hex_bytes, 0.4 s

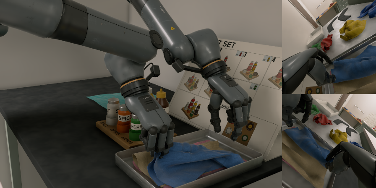R 37 330 664, -1 100 9, 59 8 -80, 0, tips 16 42 122, 24 54 123, 6 45 63, -14 43 56. L 211 303 731, 2 100 1, -65 1 76, 22, tips 17 -20 123, 26 -73 125, 6 -44 75, -13 -41 66. Base. Camera 390, 0 28 96, 100 -1 0

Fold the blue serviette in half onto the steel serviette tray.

800800800800800800FFF8008008008008008008008008008008008007EB8497D280C80A821AC480083C8008087C6800800800800800800800800800800
